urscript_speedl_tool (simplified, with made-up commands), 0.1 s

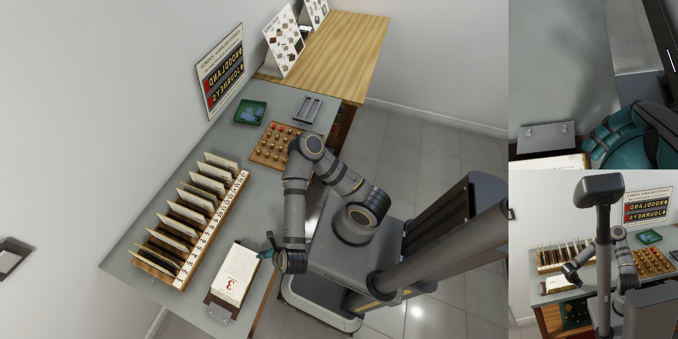R -1 825 246, -76 64 9, 62 67 41, 21, tips 13 22 105, 17 56 106, 3 56 106. Base. Camera 887, -3 81 59, 100 4 0

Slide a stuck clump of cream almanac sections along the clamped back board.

speedl(in_tool([0.004, 0.005, 0.000, -0.02, -0.14, 0.13]), a=5)
rq_move(186)
set_thumb([0.000, 0.000, 0.000])
set_index([0.000, 0.000, 0.000])
set_middle([0.000, 0.000, 0.000])
set_base([0.000, 0.000, 0.00])
